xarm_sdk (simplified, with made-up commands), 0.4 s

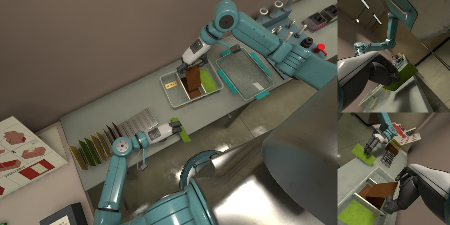R 473 -10 151, 0 -4 -100, 2 100 -4, 32, tips 16 14 109, 15 80 109, 6 44 66. L 302 133 56, 5 -64 -76, -5 76 -65, 0, tips 15 -40 124, 21 -54 125, 4 -54 125. Base. Camera 134 204 786, 32 -9 -94, -40 -91 -5
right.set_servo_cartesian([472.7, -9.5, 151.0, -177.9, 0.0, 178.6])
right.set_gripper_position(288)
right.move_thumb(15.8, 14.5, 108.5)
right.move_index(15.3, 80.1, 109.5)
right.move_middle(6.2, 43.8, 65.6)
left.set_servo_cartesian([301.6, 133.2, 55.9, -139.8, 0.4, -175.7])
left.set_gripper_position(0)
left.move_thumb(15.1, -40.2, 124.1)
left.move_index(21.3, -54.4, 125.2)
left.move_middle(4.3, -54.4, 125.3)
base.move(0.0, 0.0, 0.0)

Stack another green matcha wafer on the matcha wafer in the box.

right.set_servo_cartesian([451.4, -9.2, 107.1, -178.7, 0.1, 178.5])
right.set_gripper_position(155)
right.move_thumb(15.6, 17.9, 108.0)
right.move_index(15.6, 76.7, 108.7)
right.move_middle(6.2, 43.8, 65.5)
left.set_servo_cartesian([302.2, 130.8, 47.0, -139.9, 1.6, -175.3])
left.set_gripper_position(4)
left.move_thumb(15.1, -44.4, 122.5)
left.move_index(21.0, -51.9, 124.4)
left.move_middle(4.4, -52.5, 124.6)
base.move(-0.2, -0.1, 0.0)
